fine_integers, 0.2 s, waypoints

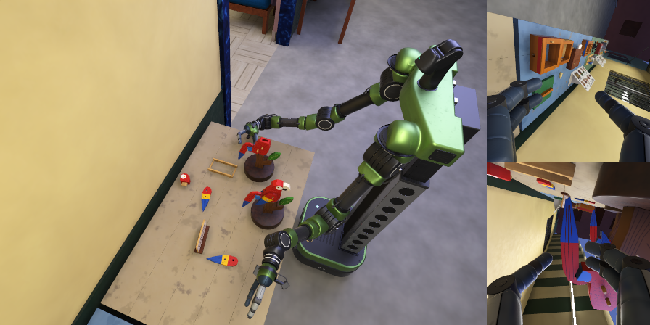R 686 44 123, -5 100 0, -95 -4 -31, 44, tips 0 -31 146, 12 29 146, -12 30 147. L 377 832 320, 12 90 -43, -13 44 89, 71, tips 0 45 145, 12 -43 147, -12 -43 147. Base. Camera 367 994 1366, 19 -55 -82, -93 -35 2
68649,4374,12262,-13688,9393,10075,4365,0,-3099,14561,1152,2936,14606,-1152,3016,14666,37650,83219,31956,-672,25203,15810,7096,0,4459,14522,1151,-4349,14652,-1152,-4345,14674,0,0,0

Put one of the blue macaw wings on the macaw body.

68644,4381,12262,-13682,9386,10078,4405,0,-3181,14553,1151,3023,14598,-1151,3027,14659,37348,84197,27349,-1979,26537,13433,7130,0,4481,14523,1151,-4352,14652,-1151,-4379,14675,3,-22,-3
